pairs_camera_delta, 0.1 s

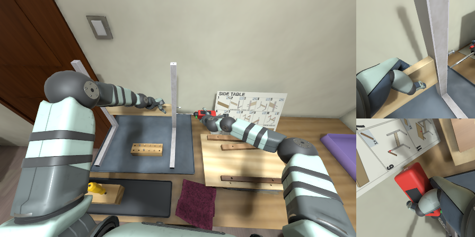R 161 -50 754, -11 -79 61, -2 61 79, 12, tips 11 23 101, 17 50 103, 3 45 103, -11 52 99. L -79 -53 726, 46 60 66, -6 76 -65, 9, tips 12 -22 104, 18 -44 105, 3 -43 105, -10 -43 103. Base. Head 6 48. Camera 698, 1 -65 -76

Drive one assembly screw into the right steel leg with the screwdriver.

R: position x=+7 y=+0 z=-1 rotation rx=-0.1 ry=+0.1 rz=+0.0 grip=-12 thumb thumb_x=+6 thumb_y=+40 thumb_z=-21 index index_x=+0 index_y=-20 index_z=-9 middle middle_x=+1 middle_y=-6 middle_z=-3 ring ring_x=+0 ring_y=-3 ring_z=-1 | L: position x=+2 y=+0 z=-2 rotation rx=-0.3 ry=+0.2 rz=-0.3 grip=-9 thumb thumb_x=+9 thumb_y=-49 thumb_z=-32 index index_x=-2 index_y=+22 index_z=-13 middle middle_x=+2 middle_y=+23 middle_z=-17 ring ring_x=+1 ring_y=+7 ring_z=-3 | base forward=+0 left=+0 turn_left=+0.0
